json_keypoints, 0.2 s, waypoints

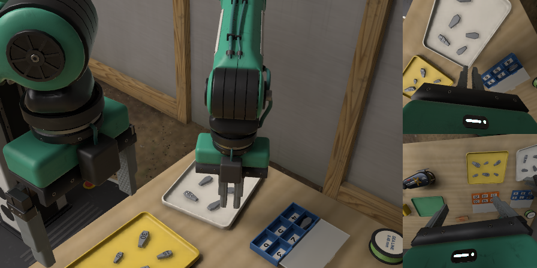R 642 -329 239, 0 0 -100, 0 100 0, 110. L 666 -67 59, 1 0 -100, 89 46 1, 11. Camera 923 -524 588, -46 66 -60, 82 57 0
{"right": {"points": [642.3, -329.4, 359.1, 642.1, -394.3, 239.0, 642.0, -264.3, 239.2]}, "left": {"points": [665.6, -66.6, 178.8, 680.2, -59.6, 58.9, 652.7, -74.0, 58.8]}}

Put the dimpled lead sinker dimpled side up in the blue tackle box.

{"right": {"points": [642.4, -329.5, 359.0, 642.3, -394.4, 239.0, 642.2, -264.4, 239.0]}, "left": {"points": [665.4, -66.7, 178.4, 679.9, -59.6, 58.5, 652.5, -74.2, 58.3]}}
